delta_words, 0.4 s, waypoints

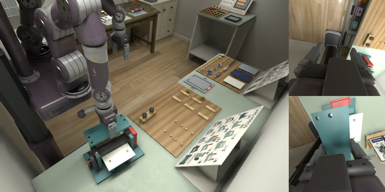R -130 638 460, 0 100 0, 58 0 -81, 82. L -114 532 908, 0 100 0, 70 0 -71, 94. Base. Camera 1679, 3 69 72, 100 -5 0

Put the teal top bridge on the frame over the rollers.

R right 17 down 18 near 24 tipaway 0 close 10 L right 0 B500500500
